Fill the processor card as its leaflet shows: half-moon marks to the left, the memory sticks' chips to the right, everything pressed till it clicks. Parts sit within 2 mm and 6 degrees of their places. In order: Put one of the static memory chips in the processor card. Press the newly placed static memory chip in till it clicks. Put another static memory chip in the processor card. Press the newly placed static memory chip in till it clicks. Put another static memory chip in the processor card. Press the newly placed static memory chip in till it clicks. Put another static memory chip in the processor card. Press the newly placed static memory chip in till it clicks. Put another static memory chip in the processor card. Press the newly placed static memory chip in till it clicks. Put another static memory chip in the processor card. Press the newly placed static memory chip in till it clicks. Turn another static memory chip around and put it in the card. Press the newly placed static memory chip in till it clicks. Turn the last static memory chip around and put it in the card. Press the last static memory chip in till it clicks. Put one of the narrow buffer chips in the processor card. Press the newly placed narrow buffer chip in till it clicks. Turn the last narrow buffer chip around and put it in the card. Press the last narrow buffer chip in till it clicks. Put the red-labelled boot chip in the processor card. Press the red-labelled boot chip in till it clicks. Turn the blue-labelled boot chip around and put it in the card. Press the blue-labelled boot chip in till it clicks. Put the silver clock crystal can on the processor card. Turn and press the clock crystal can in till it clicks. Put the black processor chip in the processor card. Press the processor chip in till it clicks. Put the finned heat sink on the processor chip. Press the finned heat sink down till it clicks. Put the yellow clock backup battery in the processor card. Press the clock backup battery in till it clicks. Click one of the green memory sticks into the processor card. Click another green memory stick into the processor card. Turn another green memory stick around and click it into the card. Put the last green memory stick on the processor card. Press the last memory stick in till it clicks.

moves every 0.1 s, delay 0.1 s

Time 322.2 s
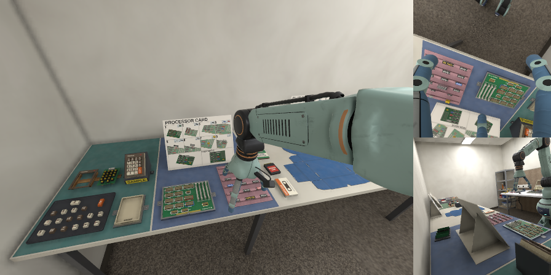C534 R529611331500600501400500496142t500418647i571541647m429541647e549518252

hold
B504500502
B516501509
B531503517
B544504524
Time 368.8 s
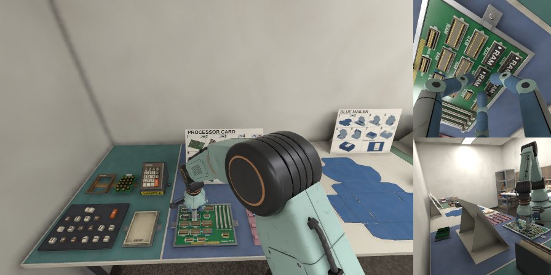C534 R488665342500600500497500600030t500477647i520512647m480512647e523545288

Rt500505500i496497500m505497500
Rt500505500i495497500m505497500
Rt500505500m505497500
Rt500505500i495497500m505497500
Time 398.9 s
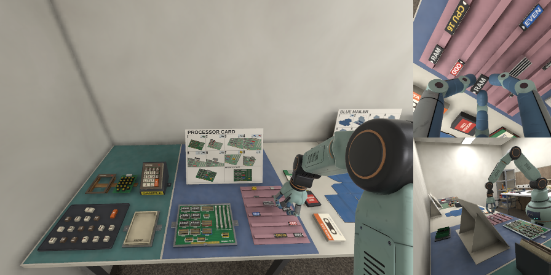C534 R586659343500600500478500598023t500480646i517511646m483510646e566536284

R447500490500459501500
R442500489500454501500
R440500488500453500500
R440500488500453500500
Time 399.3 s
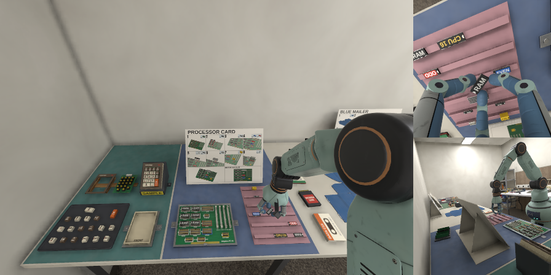C534 R564658339500600500426500567023t500480646i517511646m483510646e556532280

R440500489499453501500
R440500489499452501500
R440500488500452501500
R439500488500452501500
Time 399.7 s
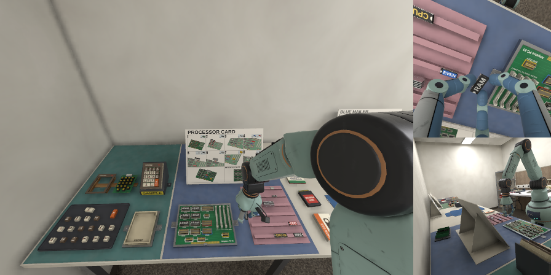C534 R537658334501600500400501502023t500480646i517511646m483510646e546531277

R440500488499453501500
R440501489499452501500
R440500489500453502500
R441500489500454502500
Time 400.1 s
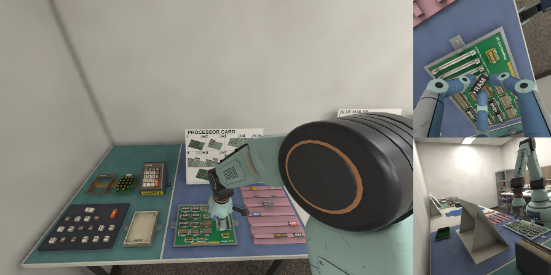C534 R510658329501600500425501434023t500480646i517511646m483510646e536532277

R445500490500457501500
R452501491499462501500
R462505493499470501500
R472509495500478501500
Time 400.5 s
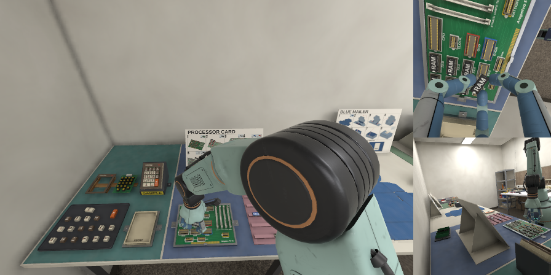C534 R486658324501600500480500402023t500480646i517511646m483510646e525535277

R483510497500486501500
R491510498500492501500
R496509499
R499506500
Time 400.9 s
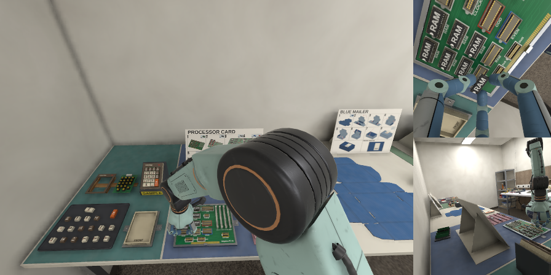C534 R477662322500600500505500400023t500480646i517511646m483510646e520538278

hold
hold
hold
R500502500
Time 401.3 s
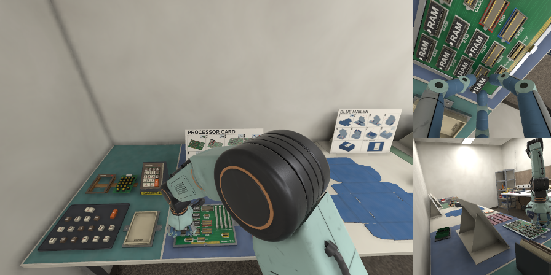C534 R477664322500600500505500400023t500480646i517511646m483510646e519539279

R500505501
R500506501
R500506500
R500505500
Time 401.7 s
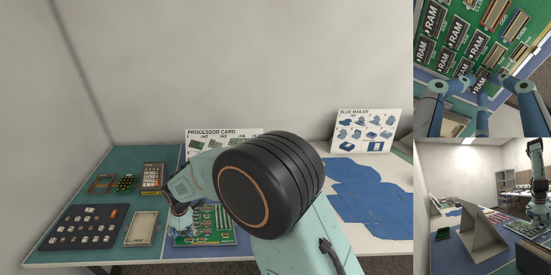C534 R477666323500600500505500400023t500480646i517511646m483510646e518540280

R500504500
Rt500501500
Rt500499500i501501500m499501500
R500501500500499500500t500497500i503502500m497501500
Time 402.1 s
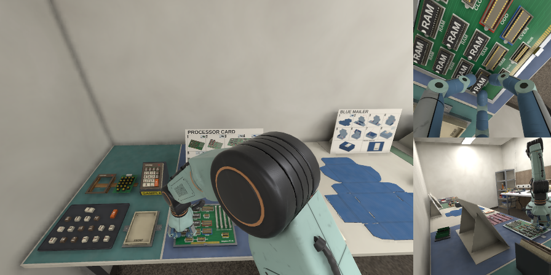C534 R477667323500600500505500400024t500480647i517510646m483510646e518541280

hold
R500500500m498501500
R500499500
R500495500
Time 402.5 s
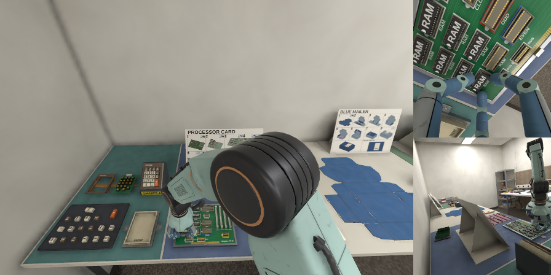C534 R477667323500600500506500400029t500477647i520512646m481511646e518541280

R500491500
R500493500
Rt500499500i500499500m499500500
hold
